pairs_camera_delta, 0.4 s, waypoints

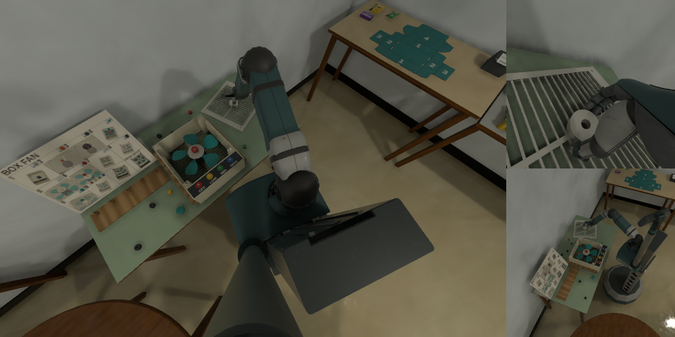R -118 -404 1028, -24 35 91, -1 -93 36, 60, tips 15 9 124, 24 84 125, 6 84 125. Base. Camera 1573, 0 -36 -93

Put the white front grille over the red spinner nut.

position x=+0 y=+0 z=+0 rotation rx=+0.0 ry=+0.0 rz=-0.2 grip=-16 thumb thumb_x=+0 thumb_y=+8 thumb_z=+0 index index_x=+0 index_y=-9 index_z=+0 middle middle_x=+0 middle_y=-9 middle_z=+0 | base forward=+0 left=+0 turn_left=+0.0
